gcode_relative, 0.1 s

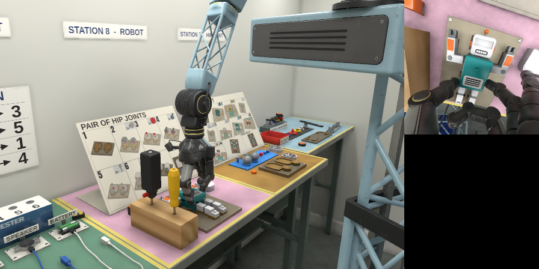R 477 204 61, -6 -1 -100, 60 -80 -3, 54, tips 0 -39 176, 30 110 169, 0 39 179, -30 -25 119. Camera -384 599 510, 87 -42 -27, -43 -90 1

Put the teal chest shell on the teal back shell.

G91 G1 X-0.2 Y0.3 Z-1.4 A0.0 B0.0 C0.0 S39.6
